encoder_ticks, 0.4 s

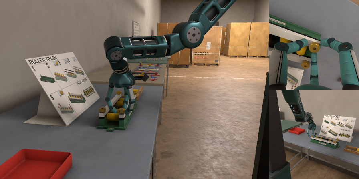R joints -25 36 52 -35 -107 -63, 517 133 79, 1 0 -100, 12 99 0, 37, tips 0 -27 152, 23 13 152, -23 14 152. Torso joints 827. Base. Camera 327 916 349, 17 -96 -23, -98 -18 0
1769,2455,2640,1648,826,1328,37,0,-27,152,23,13,152,-23,14,152,827,0,0,2048

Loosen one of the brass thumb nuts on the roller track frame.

1833,2592,2371,1940,747,1881,37,0,-27,152,23,13,152,-24,14,152,827,0,0,2048
